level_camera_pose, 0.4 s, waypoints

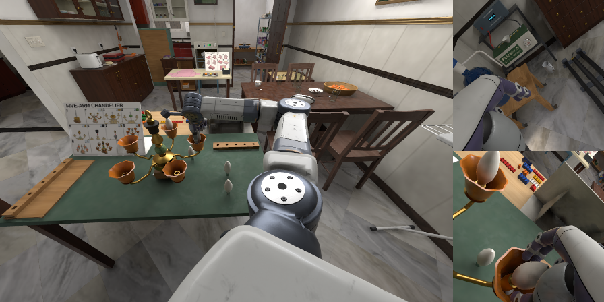R -142 406 591, 0 100 1, -14 -1 99, 44, tips 16 18 125, 23 77 125, 6 76 125, -10 41 64, -22 39 58. L -607 297 -391, -9 100 0, 99 9 5, 96, tips 15 10 124, 24 -101 126, 6 -104 125, -10 -40 66, -22 -39 59. Base. Head -63 40. Camera 1374, 0 64 77, 100 0 0
R465601398500600501486499599044t500500500i500500500m500500500r500500500l500500500 L348574152491600500599509505096t500500500i500500500m500500500r500500500l500500500 B500500500 E500500

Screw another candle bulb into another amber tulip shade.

R465592398500600501486499599048t500499500i500501501m500502500r500499502l501500502 Li500497499
